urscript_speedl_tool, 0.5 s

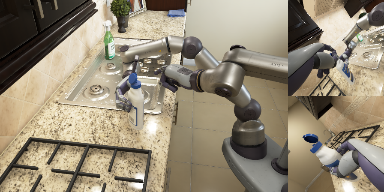R -33 571 786, 55 21 -81, -83 1 -56, 39, tips 16 26 137, 25 81 138, 5 83 137, -15 83 134. L 79 465 714, -35 87 35, 61 50 -61, 0, tips 36 -86 104, 29 -124 133, 6 -28 84, -11 -25 77. Camera 745, 0 57 82, 100 0 0

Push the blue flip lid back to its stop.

speedl(in_tool([0.000, -0.003, 0.001, 0.02, -0.01, 0.00]), a=5) # right
rq_move(196) # right
set_thumb([0.003, 0.000, -0.002]) # right
set_index([0.000, 0.000, 0.000]) # right
set_middle([0.000, 0.000, 0.000]) # right
set_ring([0.000, 0.000, 0.000]) # right
speedl(in_tool([-0.005, -0.006, 0.013, 0.00, 0.00, 0.00]), a=5) # left
rq_move(255) # left
set_thumb([0.000, 0.000, 0.000]) # left
set_index([0.000, 0.000, 0.000]) # left
set_middle([0.000, 0.000, 0.000]) # left
set_ring([0.000, 0.000, 0.000]) # left
